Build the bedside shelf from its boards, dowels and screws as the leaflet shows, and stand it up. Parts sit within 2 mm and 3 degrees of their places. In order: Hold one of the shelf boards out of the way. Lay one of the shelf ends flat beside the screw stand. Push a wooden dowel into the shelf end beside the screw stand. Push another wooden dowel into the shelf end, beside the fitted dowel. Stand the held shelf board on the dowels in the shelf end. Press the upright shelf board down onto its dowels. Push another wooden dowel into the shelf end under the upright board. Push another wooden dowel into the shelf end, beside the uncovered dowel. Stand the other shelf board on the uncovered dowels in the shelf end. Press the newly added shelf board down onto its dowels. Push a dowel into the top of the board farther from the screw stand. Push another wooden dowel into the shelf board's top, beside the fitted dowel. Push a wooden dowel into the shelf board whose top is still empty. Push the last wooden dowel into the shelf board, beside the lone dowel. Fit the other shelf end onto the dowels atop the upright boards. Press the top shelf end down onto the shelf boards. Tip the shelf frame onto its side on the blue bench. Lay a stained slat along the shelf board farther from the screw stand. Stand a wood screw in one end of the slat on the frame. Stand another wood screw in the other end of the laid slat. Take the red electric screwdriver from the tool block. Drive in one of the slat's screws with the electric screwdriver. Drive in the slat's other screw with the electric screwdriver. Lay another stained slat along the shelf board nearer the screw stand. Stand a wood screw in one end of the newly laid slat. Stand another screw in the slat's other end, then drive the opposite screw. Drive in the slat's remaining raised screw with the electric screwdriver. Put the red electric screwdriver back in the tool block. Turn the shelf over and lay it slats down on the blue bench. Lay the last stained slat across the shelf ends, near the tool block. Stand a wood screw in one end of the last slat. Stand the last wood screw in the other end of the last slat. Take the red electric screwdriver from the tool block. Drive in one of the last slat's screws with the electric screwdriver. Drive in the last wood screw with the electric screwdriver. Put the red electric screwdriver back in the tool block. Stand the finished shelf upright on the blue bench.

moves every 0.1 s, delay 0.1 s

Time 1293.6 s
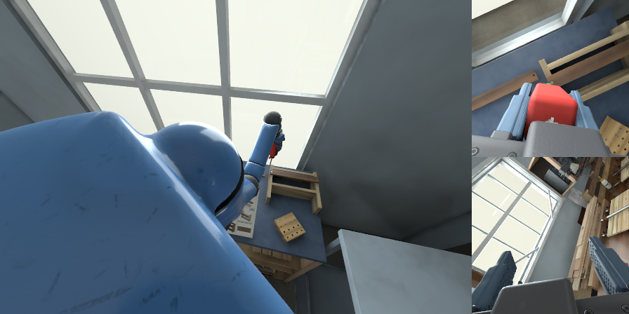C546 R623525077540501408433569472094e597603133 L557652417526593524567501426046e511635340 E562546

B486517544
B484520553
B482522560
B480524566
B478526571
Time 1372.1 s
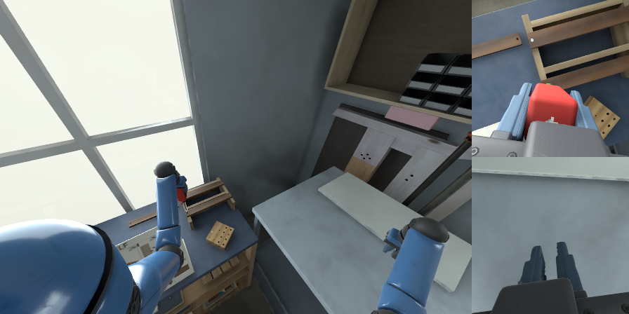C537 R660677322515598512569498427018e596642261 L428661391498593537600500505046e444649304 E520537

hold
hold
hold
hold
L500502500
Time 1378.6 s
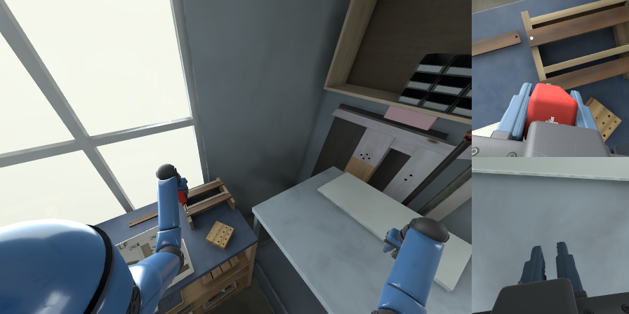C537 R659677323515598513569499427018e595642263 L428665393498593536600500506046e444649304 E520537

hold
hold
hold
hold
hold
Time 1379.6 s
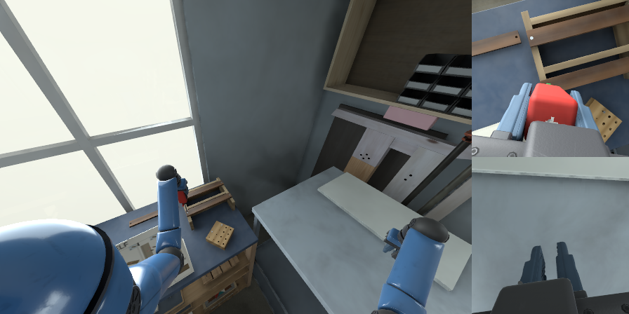C537 R659677323515598513569499427018e595642263 L428666393498593537600500507046e444650304 E520537

L499518503
L499518503
hold
L499518503
hold
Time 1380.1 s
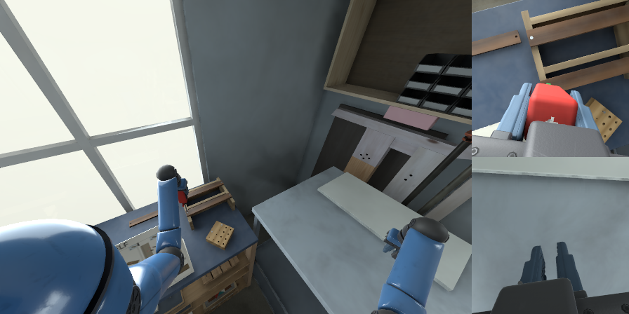C537 R659677323515598513569499427018e595642263 L428666393498593537600500507046e444650304 E520537

L499518503
hold
hold
hold
L499518502
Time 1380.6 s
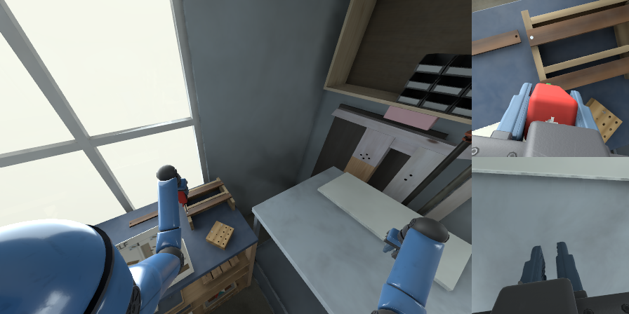C537 R659677323515598513569499427018e595642263 L428666393498593536600500507046e444650304 E520537

hold
hold
L499518503
hold
hold
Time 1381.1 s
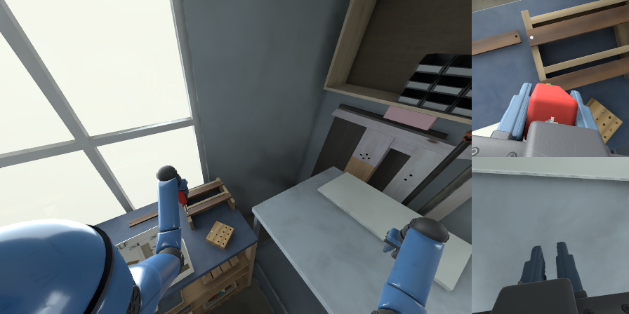C537 R659677323515598513569499427018e595642263 L428667393498593537600500507046e444650304 E520537

hold
L499518503
hold
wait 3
L500519503
hold
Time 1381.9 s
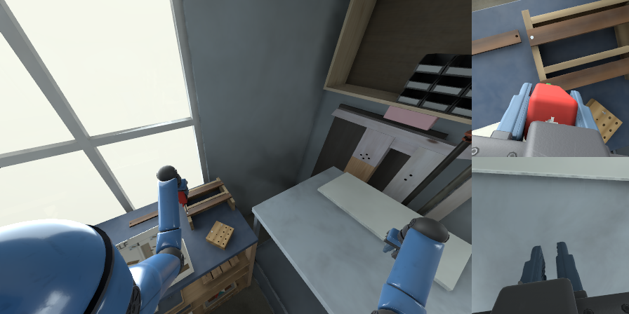C537 R659677323515598513569499427018e595642263 L428667393498593537600500508046e444650304 E520537

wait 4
L499520503
hold
hold
hold
L499521503
hold
hold
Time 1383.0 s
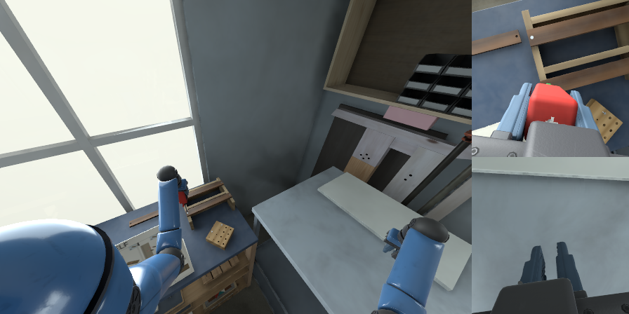C537 R659677323515598513569499427018e595642263 L428667393497593537600500507046e444650304 E520537

hold
hold
L499522504
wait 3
L499515503
L500509502
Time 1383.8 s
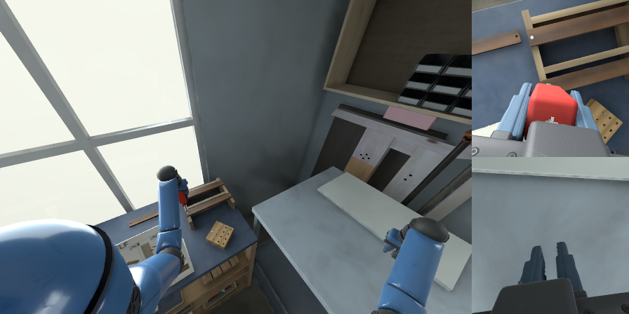C537 R659677323515598513569499427018e595642263 L428667393497593537600500507046e444650304 E520537

L500503501
L500496500
L500487499
L501479498
L501476498
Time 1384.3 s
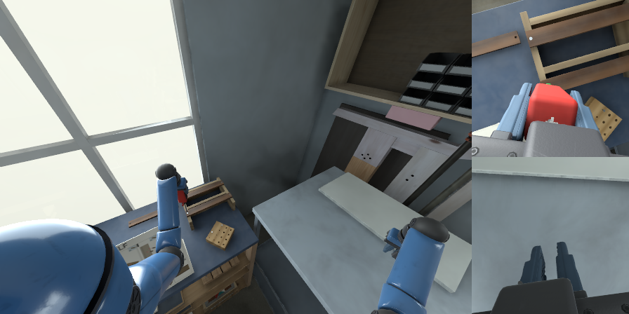C537 R660677322516598512569498427018e596642261 L429663391499593536600500505046e445649302 E520537

L500478499
L500486500
hold
hold
hold
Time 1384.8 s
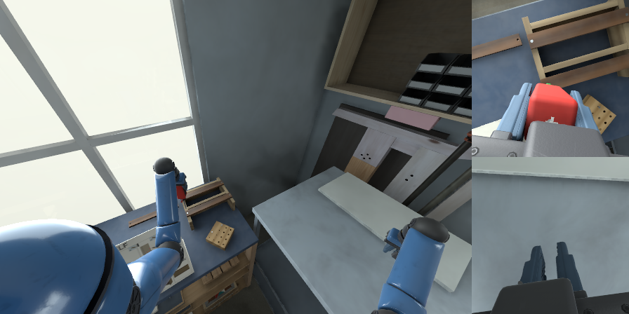C537 R660677322515598512569498427018e596642261 L429656391498593536600500505046e444647306 E520537

hold
hold
hold
L501499499
hold
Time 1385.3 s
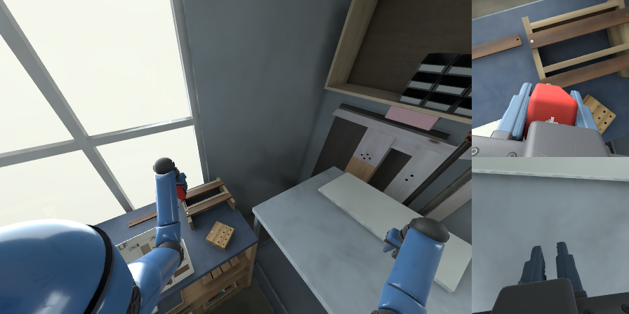C537 R660677322515598512569498427018e596642261 L429656391498593536600500505046e444647306 E520537

hold
hold
hold
E508501
L500499499 E530504
E562508
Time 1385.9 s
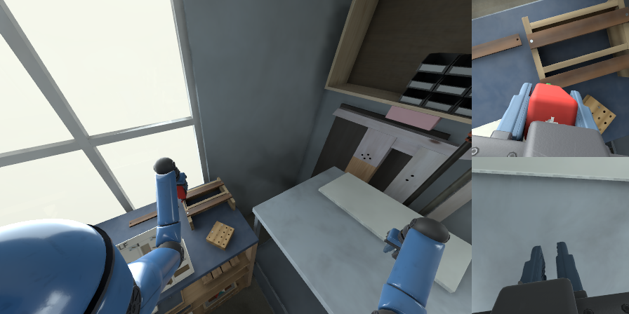C537 R660677321516598512568498427018e596642260 L430656392499593536600500504046e445647306 E520537

E594512
E618515
E629517
E624516
E604514
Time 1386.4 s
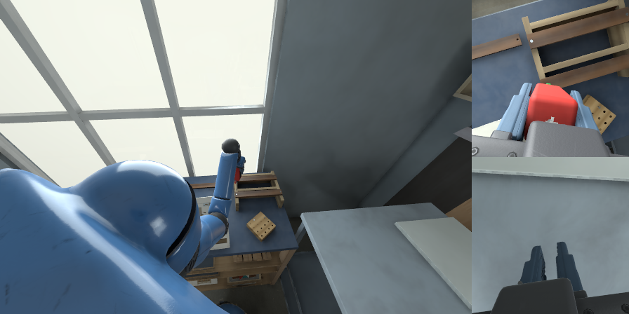C541 R685676234520598503525498403018e600641212 L517655406516593532590500456046e489646324 E549540

E571509
hold
hold
hold
hold
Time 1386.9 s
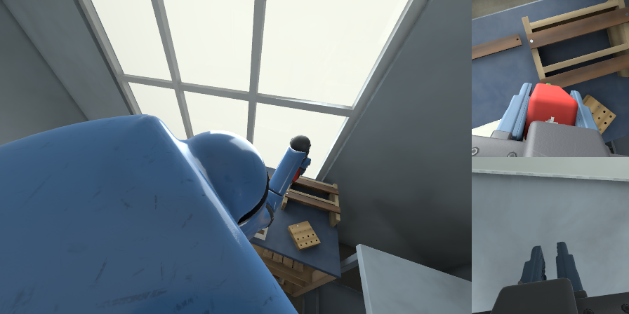C544 R674675166519598496487498401018e586640177 L582654388527593524567500426046e525645322 E571543

hold
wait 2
L486501509499495501500
L473504520499490501500
L466502526499487501500
L462499529499486501500
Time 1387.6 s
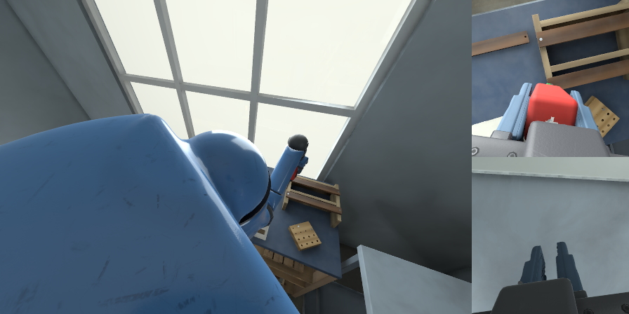C544 R673675165519598496486498401018e585640176 L577655392525594525572500430046e523645324 E571543

L461494532500485501500
L460490533501484501500
L460485533502483500500
L461482532503483499500
L461479531503484499500
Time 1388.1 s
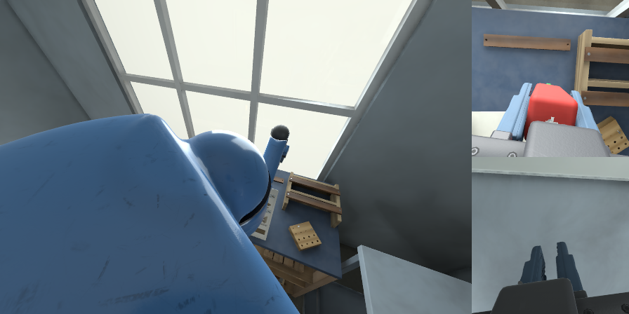C544 R673675165519598496486498401018e586640176 L555652410515594531589500455046e518642332 E571543

L461476530503485500500
L461474528504485500500
L461473527504485499500
L460472525505485499500
L460470523505485499500
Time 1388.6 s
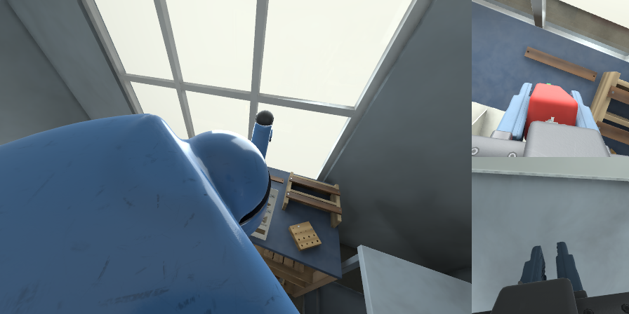C544 R673675165519598496486498401018e586640176 L534639427506591540599501483046e512636343 E571543

L460469521505485499500
L460469518505486499500
L459468516506486499500
L458467515506486499500
L457467513506486498500
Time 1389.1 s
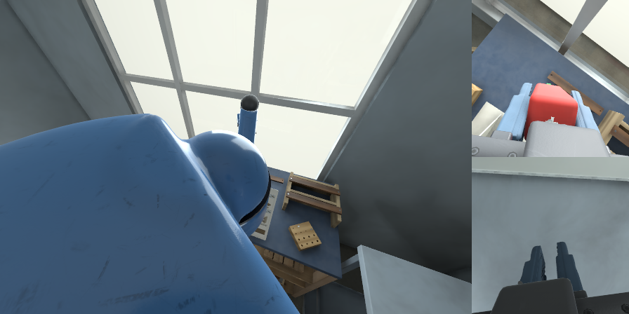C544 R673675165519598496486498401018e586640176 L511623438495587549599499512046e505628353 E571543

L457468510506486498500
L456469508506486499500
L455469506506485499500
L454470503506485499500
L453472500506485499500
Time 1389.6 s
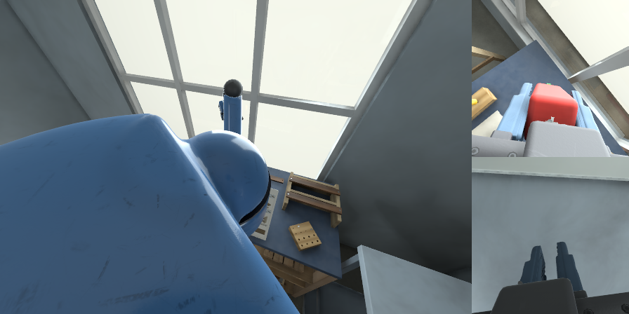C544 R673675165519598496486498401018e586640176 L486606444483582555592493538046e496619360 E571543

L452475497506485499500
L451477494505485498500
L449483490505485498500
L448490487504484499500
L450501483502485499500
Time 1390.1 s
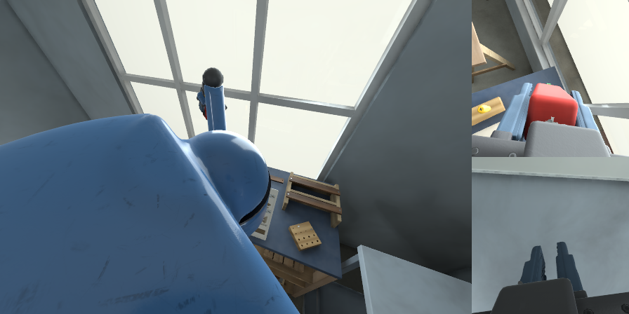C544 R673675165519598496486498401018e586640176 L459594442469577557577485562046e484613363 E571543

L453511480501486498500
L459523478500488498500
L466531477498490498500
L473537476497492498500
L479540475496493498500
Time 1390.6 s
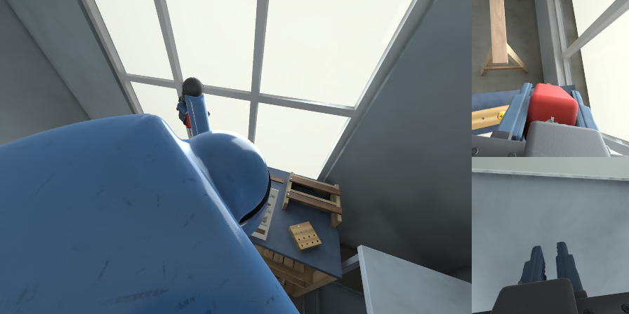C544 R673675165519598496486498401018e586640176 L435603431459578548559482579046e474620356 E571543

L484543474495495498500
L489544474494496497500
L493545474494497497500
L495545473494498497500
L498544472494498497500
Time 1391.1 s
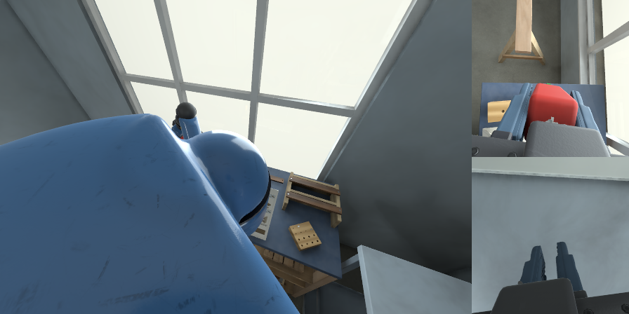C544 R673675165519598496486498401018e586640176 L426630416459584535550489586046e472637340 E571543

L501544471494498497500
L503543471494499496500
L504541471494499496500
L506538471494499497500
L507534472494500497500
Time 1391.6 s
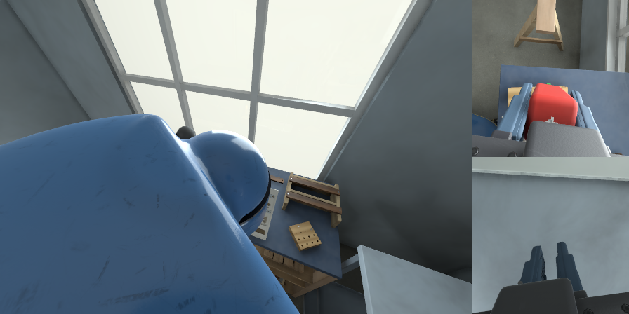C544 R673675165519598496486498401018e586640176 L427653402464590525547495588046e476646327 E571543

L507529476495500497500
L506523480496500497500
L504512488
hold
hold
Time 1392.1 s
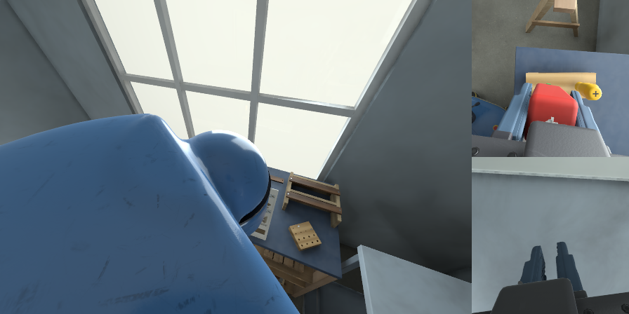C544 R673675165519598496486498401018e586640176 L430668390468593518547499588046e480651317 E571543

hold
L500499500
hold
hold
L501499500
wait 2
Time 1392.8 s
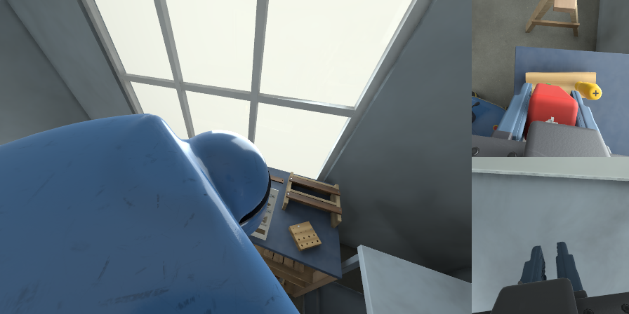C544 R673675165519598496486498401018e586640176 L430668390468593518547499588046e480651317 E571543

hold
L499504500499500500500
L499509500
L500509500
L500506500
L500505500
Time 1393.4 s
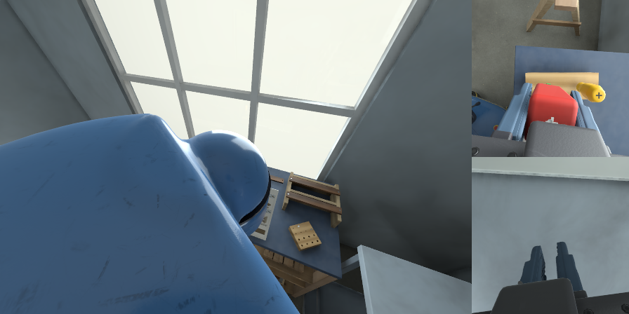C544 R673675165519598496486498401018e586640176 L430671391468593517547500588046e480652316 E571543

L500504499
L500502499
hold
hold
hold
L501507499
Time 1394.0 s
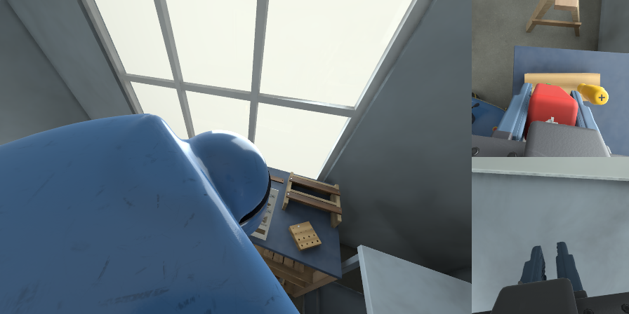C544 R673675165519598496486498401018e586640176 L430673391468593517547500588046e481652315 E571543

L501515499
L501520499499500499500
L500529500
L500537501
L499524503
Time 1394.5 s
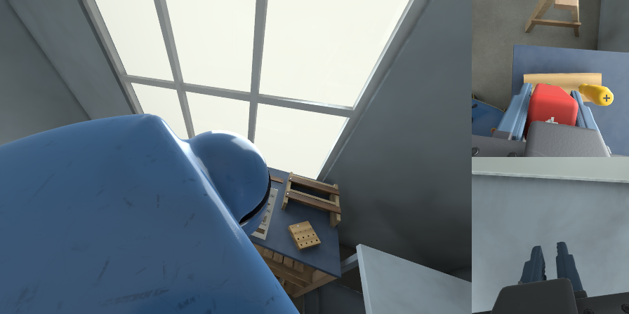C543 R673676166519598496486499401018e585640178 L430679392468593518547499588046e481653315 E571543

L500513501
L500506499
L500502499
hold
hold
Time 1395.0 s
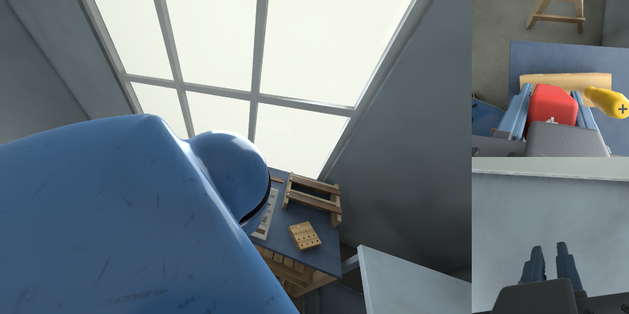C543 R673675165519598496486499401018e586640177 L430687391468593516547501588046e482654313 E571543

hold
L500501501500500500520
hold
hold
hold
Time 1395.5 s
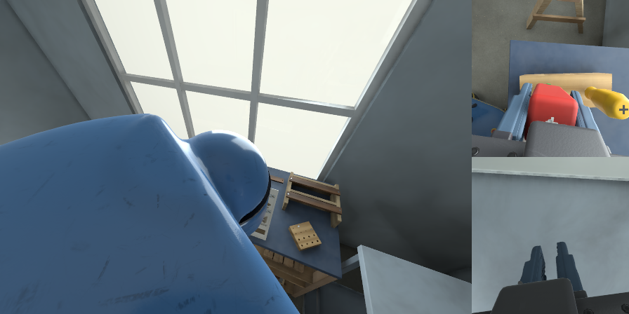C544 R673675165519598496486498401018e586640176 L430688391468594516547501588046e482654312 E571543

hold
hold
L500498500
L504486497
L509473495
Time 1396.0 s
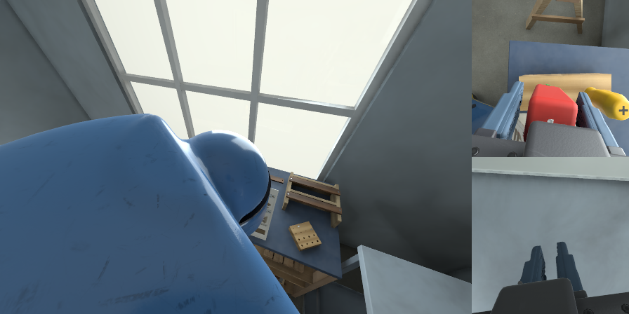C544 R673675165519598496486498401018e586640176 L430687391468593516547501588066e482654312 E571543

L511469494
L510471494
L506482497
hold
L499500500
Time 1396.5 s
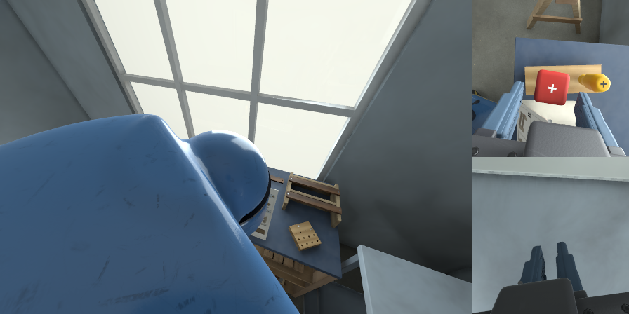C544 R673675165519598496486498401018e586640177 L435674388468593517547500588066e483653313 E571543

hold
hold
hold
L498478509505500502500
L495456518510500504500
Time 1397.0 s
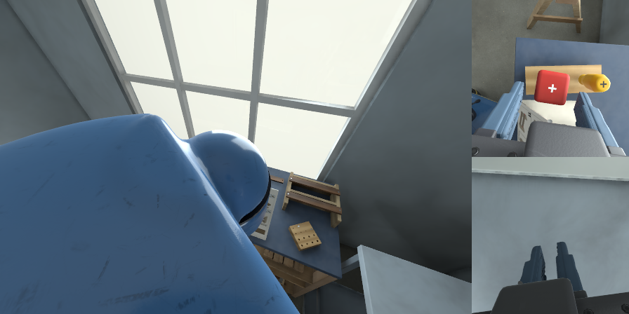C544 R673675165519598496486498401018e586640176 L435673389468593517547500588066e483653313 E571543

L494449521511501504500
L494453520510501504500
L496472512506500502500
L498491504502500501500
hold
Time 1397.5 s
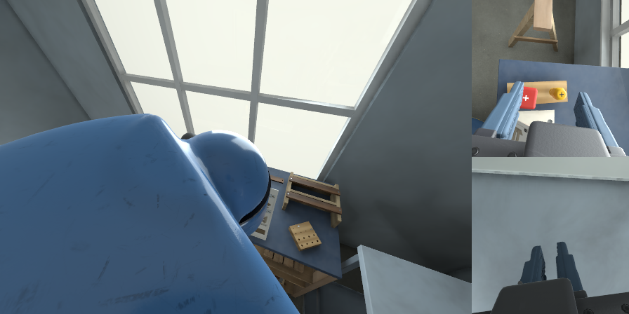C544 R673675165519598496486498401018e586640176 L432651398463587532548489587066e479650321 E571543

hold
hold
B501501505
B504502515
B506503526
B509504535
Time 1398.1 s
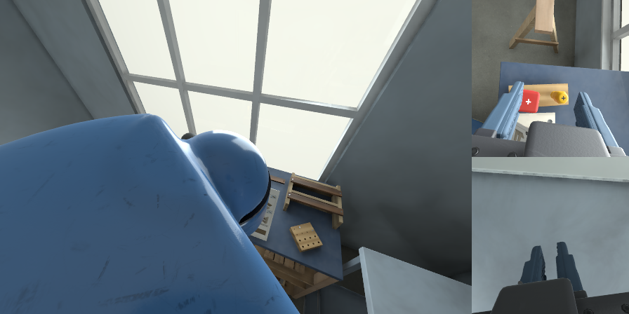C543 R674675165520598496486499401018e586640177 L432651398462587532548488587066e480650322 E571543

B511505544
L501501501 B513506553
B514508560
B516509566
B517509572
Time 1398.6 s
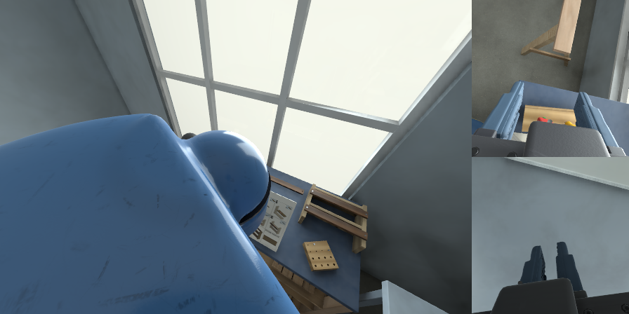C543 R673675165519598496486499401018e585640177 L432651398462587532548489587066e479650322 E571543

B517509575
B517510576
B518510577
B518510576
B518509574
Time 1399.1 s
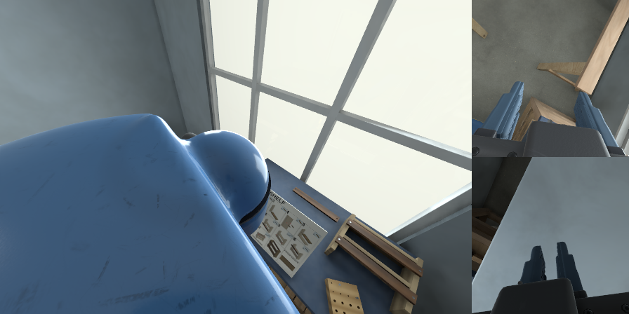C544 R673675165519598496486498401018e586640176 L432651398462587532548489587066e479650321 E571543

B517509570
B515508565
B513507558
B512506551
B510505542
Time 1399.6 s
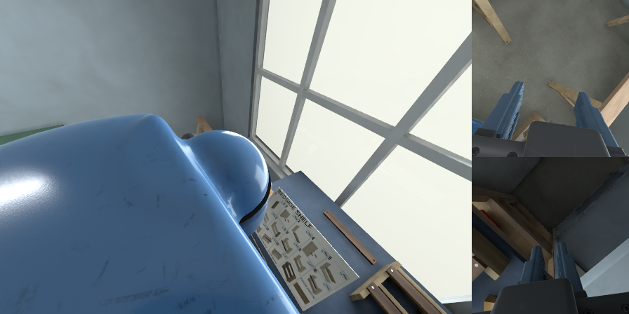C544 R673675165519598496486498401018e585640176 L432651397462587532548489587066e479650321 E571543

B508504532
B505503522
B503501512
hold
hold
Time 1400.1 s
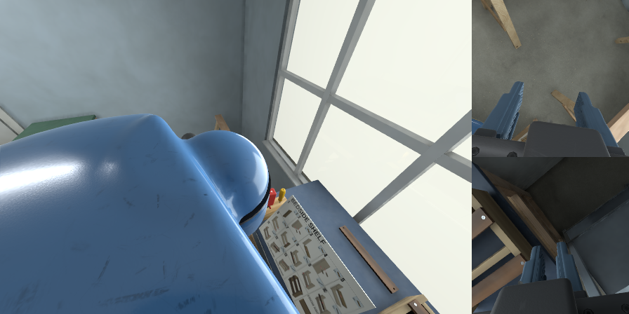C544 R673675165519598495486498401018e586640176 L432651397462587532548489587066e479650321 E571543

hold
hold
hold
hold
R500501500 L500502500
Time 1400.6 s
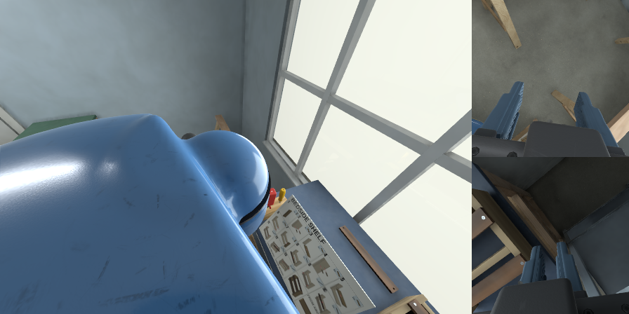C543 R673675165519598496486498401018e586640176 L432651398462587532548489587066e479650321 E571543

R500506500e500507500 L500506500e500507500
R500514499e500514500 L500513499e500514501
R500520499e500519500 L500519499e500519500
R500524500e499521500 L500524500e501521498
R500524501e499521500 L500524501e501521498
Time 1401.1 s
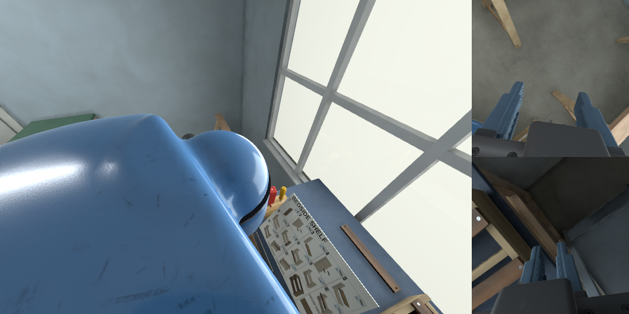C544 R673675165519598496486498401018e586640176 L432652398462587532548489587066e480650321 E571543

R500520501e500520500 L500521501e500520500
R500520500e500520500 L499520500e500520500
R500520499e500520500 L499520500e500520500
R499519499e500520500 L500519499e500520500
R500518500e500520500 L500517500e500520501
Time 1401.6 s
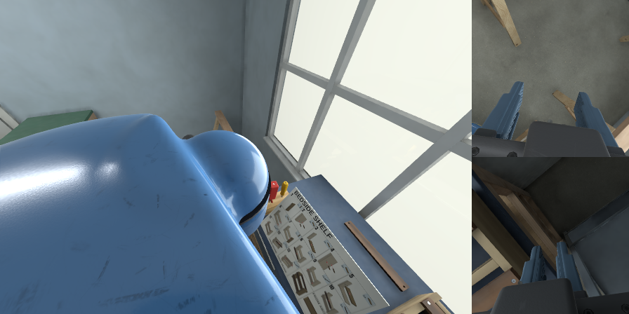C544 R673677165519598496486498401018e585640176 L432653398462587532548489587066e480650320 E571543

R500520500e500520500 L500520500e500520500
R500519500e500520500 L500520500e500520500
R500519500e500520500 L500519500e500520500
R500517500e501519500 L500516500e499519502
R500512500e502517500 L500511500e498516503
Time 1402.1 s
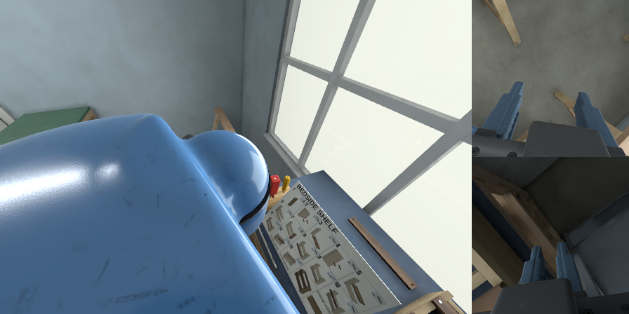C544 R673676165519598496486498401018e585640176 L432653398462587532548489587066e480650320 E571543

L500505500
hold
hold
hold
hold
